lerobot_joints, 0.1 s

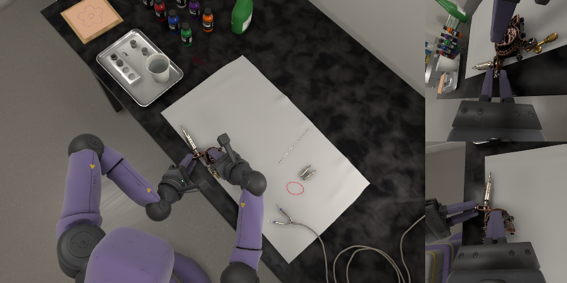R joints 65 -12 -44 51 -109 64 -54, 439 191 47, 1 81 -58, 100 -1 0, 0. L joints 78 60 -115 134 -12 -94 -122, 383 223 21, 85 33 -41, -12 -63 -77, 12. Torso joints 232. Camera 222 -39 1034, 23 25 -94, 75 -67 1
{"right_j1.pos": 65.0, "right_j2.pos": -12.3, "right_j3.pos": -44.0, "right_j4.pos": 50.7, "right_j5.pos": -108.7, "right_j6.pos": 63.7, "right_j7.pos": -53.8, "right_grip.pos": 0, "left_j1.pos": 78.3, "left_j2.pos": 60.3, "left_j3.pos": -114.8, "left_j4.pos": 133.8, "left_j5.pos": -12.2, "left_j6.pos": -94.3, "left_j7.pos": -121.6, "left_grip.pos": 18, "t1.pos": 232.0}

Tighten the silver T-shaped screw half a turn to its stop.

{"right_j1.pos": 65.0, "right_j2.pos": -12.4, "right_j3.pos": -44.1, "right_j4.pos": 50.3, "right_j5.pos": -108.9, "right_j6.pos": 63.6, "right_j7.pos": -53.9, "right_grip.pos": 0, "left_j1.pos": 78.3, "left_j2.pos": 60.2, "left_j3.pos": -114.8, "left_j4.pos": 133.7, "left_j5.pos": -12.1, "left_j6.pos": -94.2, "left_j7.pos": -121.6, "left_grip.pos": 19, "t1.pos": 231.7}
